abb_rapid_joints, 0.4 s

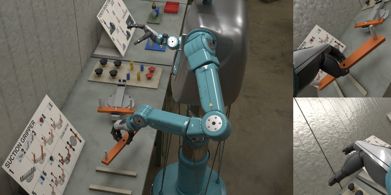R joints -29 23 0 114 64 23 25, 402 -314 1100, 88 46 -9, 46 -81 38, 96, tips 15 -12 123, 21 106 124, 4 106 125. L joints -40 55 18 124 54 -46 -2, 303 378 995, 1 0 -100, -94 35 0, 25, tips 15 -26 124, 24 -66 125, 7 -66 125. Torso joints 483. Base. Camera 20 1511 2167, 13 -77 -63, -99 -17 1
T_ROB_R: MoveAbsJ [-29.0,22.9,0.4,114.3,63.8,22.9,24.8], vmax, fine, tool0;
T_ROB_R: g_MoveTo 96.0;
T_ROB_R: Set_thumb [15.0,-12.0,123.1];
T_ROB_R: Set_index [21.2,105.6,124.3];
T_ROB_R: Set_middle [4.0,106.3,125.3];
T_ROB_L: MoveAbsJ [-39.8,55.1,17.9,124.2,53.6,-45.7,-2.2], vmax, fine, tool0;
T_ROB_L: g_MoveTo 24.8;
T_ROB_L: Set_thumb [14.8,-26.2,124.0];
T_ROB_L: Set_index [24.4,-65.8,125.1];
T_ROB_L: Set_middle [6.7,-66.1,125.5];
Set_torso [482.9];
Set_base [0.0,0.0,0.0];

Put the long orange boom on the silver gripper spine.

T_ROB_R: MoveAbsJ [-29.0,22.9,0.4,114.3,63.8,22.9,24.9], vmax, fine, tool0;
T_ROB_L: MoveAbsJ [-18.0,56.3,-2.9,130.7,48.4,-56.0,2.9], vmax, fine, tool0;
T_ROB_L: g_MoveTo 10.2;
T_ROB_L: Set_thumb [17.2,-44.0,118.6];
T_ROB_L: Set_index [23.0,-56.7,122.5];
T_ROB_L: Set_middle [5.7,-57.7,122.1];
